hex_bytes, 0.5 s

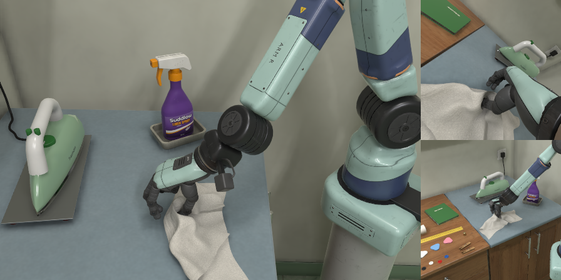R -80 603 611, -13 99 1, -99 -13 6, 33, tips 15 22 124, 24 70 126, 7 69 125, -10 41 63, -22 40 56. Camera 635, 0 57 82, 100 0 0

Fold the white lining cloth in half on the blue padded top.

7FC88377D80080080088A80181B7FC80080080080981D7FC80080582B80080581C
